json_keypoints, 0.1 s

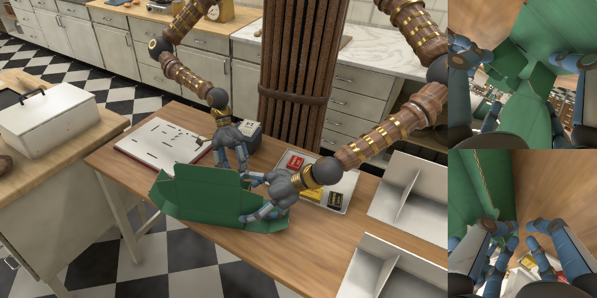R 590 -40 62, 41 42 -81, -84 52 -16, 26, tips 0 -23 179, 23 0 179, 0 23 179, -23 0 179. L 702 59 76, 14 -75 -64, -1 65 -76, 138, tips 0 77 178, 82 0 179, 0 -81 179, -81 0 179. Base. Camera 1333 276 863, -69 -33 -65, -41 91 -3
{"right": {"points": [540.4, -90.2, 158.8, 609.4, -52.4, 65.3, 570.4, -28.4, 57.8], "thumb": [0.0, -23.0, 179.0], "index": [22.9, 0.4, 178.9], "middle": [0.2, 23.0, 178.8], "ring": [-23.2, 0.1, 179.0]}, "left": {"points": [686.1, 149.9, 153.0, 701.5, 110.6, 15.6, 703.4, 8.3, 136.1], "thumb": [0.0, 76.7, 178.4], "index": [81.8, -0.4, 179.1], "middle": [-0.1, -81.1, 178.9], "ring": [-81.3, 0.0, 178.8]}, "base": [0.0, 0.0, 0.000]}

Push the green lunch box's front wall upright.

{"right": {"points": [555.2, -82.6, 156.0, 624.1, -44.7, 62.5, 585.2, -20.7, 55.0], "thumb": [0.0, -22.9, 179.0], "index": [22.6, 0.4, 179.5], "middle": [0.2, 22.4, 179.4], "ring": [-23.1, 0.1, 179.0]}, "left": {"points": [685.2, 152.3, 143.4, 700.5, 127.2, -10.8, 705.2, -3.3, 143.7], "thumb": [0.0, 120.8, 169.6], "index": [74.5, -6.6, 178.7], "middle": [-0.1, -81.5, 178.9], "ring": [-80.2, -1.0, 178.8]}}
